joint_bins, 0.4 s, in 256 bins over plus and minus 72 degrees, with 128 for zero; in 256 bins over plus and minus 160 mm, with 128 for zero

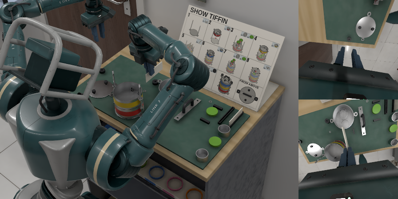R joints 133 17 -108 95 -59 81 71, 428 -24 222, 16 0 -99, 0 -100 0, 2. L joints 130 45 -123 82 -63 92 -68, 504 306 198, 0 0 -100, -99 13 0, 22. Torso joints 360. Base. Camera -457 -809 1177, 55 49 -68, 63 -77 -6

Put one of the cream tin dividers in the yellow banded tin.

129 116 131 126 131 125 138 0 128 128 128 128 128 128 128 52 128 128 128 128
